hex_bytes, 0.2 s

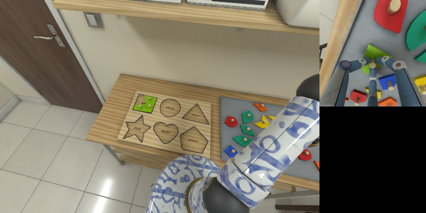R 572 739 223, 0 100 0, 18 0 98, 18, tips 0 -17 146, 15 8 147, -15 9 146. Base. Camera 1527, 0 82 57, 100 0 0

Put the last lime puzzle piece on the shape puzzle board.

800800800800800800EDB8008238007E57FB8008197EC801800800800
